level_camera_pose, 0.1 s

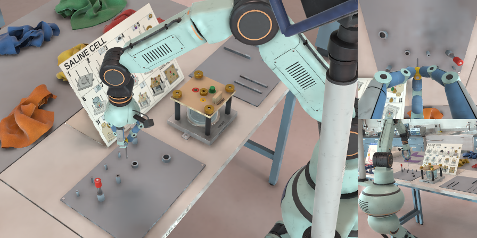R -154 942 875, -1 100 0, -91 -1 -41, 8, tips 0 -12 146, 11 6 146, -11 6 146. Base. Camera 1100, 0 70 71, 100 1 0
R461736469499600500409499459008t500500500i500500500m500500500 B500500500

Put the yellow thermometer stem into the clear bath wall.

R471731477499600501409500459000t500512494i484491490m516491490
